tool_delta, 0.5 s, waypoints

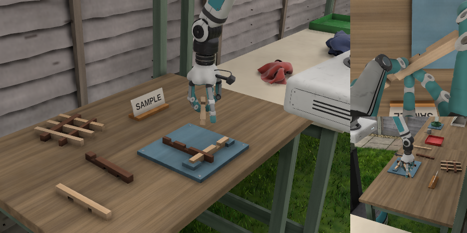R 99 548 1245, 0 100 1, -100 0 6, 12, tips 0 -14 147, 98 -32 140, 7 12 146, -7 12 146, -89 -29 145. Base. Camera 1489, 1 42 91, 100 -2 0

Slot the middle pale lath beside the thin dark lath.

R628521510500501562488t500521486i495502504m494482489r506483490l501500500 B500500500
